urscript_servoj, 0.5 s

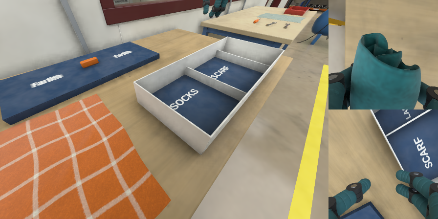R joints 79 76 -70 68 97 -87 -154, 521 -477 170, 0 1 -100, -96 29 0, 37, tips 0 -27 145, 12 27 147, -12 26 147. L joints 27 108 -72 59 -40 60 -127, 198 777 94, 1 0 -100, 26 -97 1, 23, tips 0 23 146, 12 -17 147, -12 -17 147. Torso joints 483. Base. Head -34 47. Camera 174 -45 237, 56 -38 -73, -57 -83 0
servoj([1.3758, 1.3274, -1.2167, 1.1795, 1.6899, -1.5171, -2.6949]) # right
rq_move(180) # right
set_thumb([0.000, -0.027, 0.145]) # right
set_index([0.012, 0.027, 0.147]) # right
set_middle([-0.012, 0.026, 0.147]) # right
servoj([0.4742, 1.8910, -1.2595, 1.0357, -0.7040, 1.0496, -2.2152]) # left
rq_move(209) # left
set_thumb([0.000, 0.023, 0.146]) # left
set_index([0.012, -0.017, 0.147]) # left
set_middle([-0.012, -0.017, 0.147]) # left
set_torso([0.483])
set_base([0.000, 0.000, 0.0000])
set_head([-0.6005, 0.8240])

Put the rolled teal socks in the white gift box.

set_thumb([0.000, -0.028, 0.146]) # right
set_middle([-0.012, 0.027, 0.147]) # right
servoj([0.4870, 1.9445, -1.2371, 1.0483, -0.7095, 1.1076, -2.2104]) # left
rq_move(213) # left
set_thumb([0.000, 0.022, 0.145]) # left
set_middle([-0.012, -0.016, 0.147]) # left
set_head([-0.6015, 0.8223])
